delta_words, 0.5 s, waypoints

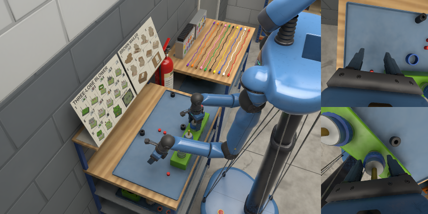R 192 1450 1262, 0 100 0, -51 0 86, 70. L -64 1430 1001, -37 91 21, 49 0 87, 58. Base. Camera 1557, -1 71 70, 100 2 0

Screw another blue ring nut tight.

R right 0 ccw 63 L right 0 B500500500
